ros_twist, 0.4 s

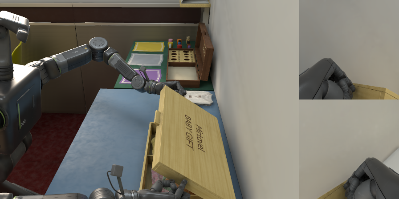R 705 -343 988, 57 81 -12, 82 -58 0, 0, tips 21 44 80, 17 48 125, 6 43 75, -10 40 66, -23 39 60. L 707 158 989, 50 -84 -22, -86 -45 -25, 0, tips 21 -44 80, 18 -43 122, 6 -43 74, -10 -40 66, -22 -38 60. Base. Camera 671 -940 1561, -8 88 -47, 100 8 -1

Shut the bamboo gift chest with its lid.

right_twist: {linear: {x: -0.035, y: -0.001, z: -0.047}, angular: {x: 0.00, y: 0.00, z: 0.00}}
right_gripper: {position: 0.000}
right_thumb: {thumb_x: 0.000, thumb_y: 0.000, thumb_z: 0.000}
right_index: {index_x: 0.000, index_y: 0.000, index_z: 0.000}
right_middle: {middle_x: 0.000, middle_y: 0.000, middle_z: 0.000}
right_ring: {ring_x: 0.000, ring_y: 0.000, ring_z: 0.000}
right_little: {little_x: 0.000, little_y: 0.000, little_z: 0.000}
left_twist: {linear: {x: -0.037, y: 0.000, z: -0.047}, angular: {x: 0.00, y: 0.00, z: 0.00}}
left_gripper: {position: 0.000}
left_thumb: {thumb_x: 0.000, thumb_y: 0.000, thumb_z: 0.000}
left_index: {index_x: 0.002, index_y: 0.006, index_z: -0.003}
left_middle: {middle_x: 0.000, middle_y: 0.000, middle_z: 0.000}
left_ring: {ring_x: 0.000, ring_y: 0.000, ring_z: 0.000}
left_little: {little_x: 0.000, little_y: 0.000, little_z: 0.000}
cmd_vel: {linear: {x: 0.000, y: 0.000}, angular: {z: 0.000}}
